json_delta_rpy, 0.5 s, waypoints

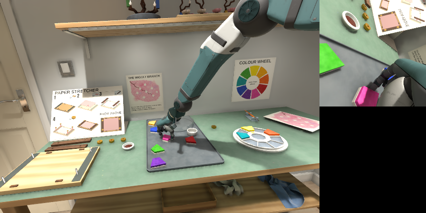R 752 35 23, 8 -21 -98, 95 33 0, 28, tips 15 16 124, 15 75 125, 6 43 67. Base. Camera 212 423 406, 79 -53 -31, -57 -82 -6

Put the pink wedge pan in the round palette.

{"arm": {"position": {"x": -0.2, "y": -2.4, "z": 0.0}, "rotation": {"roll": 22.5, "pitch": 7.4, "yaw": -31.0}, "grip": 0.13, "thumb": {"thumb_x": 0.2, "thumb_y": 4.6, "thumb_z": -0.5}, "index": {"index_x": 0.5, "index_y": -5.2, "index_z": -0.7}, "middle": {"middle_x": 0.0, "middle_y": 0.0, "middle_z": -0.7}}, "base": {"forward": -0.1, "left": 0.0, "turn_left": 0.0}}
